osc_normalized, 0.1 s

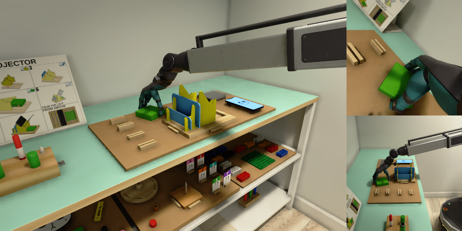R 900 -165 798, 0 8 -100, 100 -10 0, 93, tips 15 -9 122, 21 103 119, 4 104 123, -13 105 120, -28 101 99. Base. Camera 351 541 1147, 48 -78 -39, -86 -51 -3

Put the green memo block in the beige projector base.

[0.000, 0.000, 0.000, 0.000, 0.000, 0.000, -0.73, 0.000, 0.017, 0.000, 0.000, -0.021, 0.007, 0.000, -0.023, 0.000, 0.000, -0.017, 0.001, 0.000, -0.015, 0.008, 0.000, 0.000, 0.000]
